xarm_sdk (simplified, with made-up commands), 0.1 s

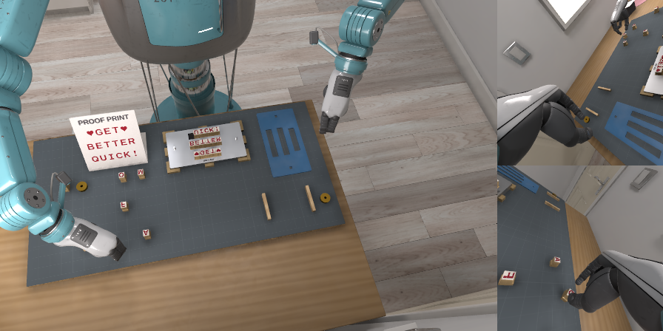R 640 -251 68, -1 1 -100, 60 80 0, 10, tips 15 29 124, 15 65 125, 6 43 74. L 481 270 185, 0 0 -100, -91 42 0, 10, tips 15 -29 124, 15 -65 125, 7 -43 74. Base. Camera 868 -30 876, -41 14 -90, 22 97 5
right.set_servo_cartesian([639.8, -251.1, 68.1, 179.9, -0.5, 143.0])
right.set_gripper_position(86)
right.move_thumb(15.1, 29.3, 123.9)
right.move_index(15.5, 65.1, 125.3)
right.move_middle(6.3, 43.0, 73.7)
left.set_servo_cartesian([481.1, 269.6, 184.7, 180.0, 0.3, -114.7])
left.set_gripper_position(89)
left.move_thumb(15.3, -29.1, 124.0)
left.move_index(15.2, -65.1, 125.3)
left.move_middle(6.6, -43.2, 73.6)
base.move(0.0, 0.0, 0.0)

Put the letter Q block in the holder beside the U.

right.set_servo_cartesian([641.6, -253.0, 66.6, 180.2, 0.1, 143.1])
right.set_gripper_position(89)
right.move_thumb(15.2, 29.1, 123.9)
right.move_index(15.4, 65.6, 125.3)
right.move_middle(6.2, 43.1, 73.9)
left.set_servo_cartesian([481.1, 269.4, 185.0, 180.0, 0.2, -114.7])
left.set_gripper_position(87)
left.move_thumb(15.1, -28.9, 124.0)
left.move_index(15.2, -65.7, 125.5)
left.move_middle(6.6, -43.3, 73.4)
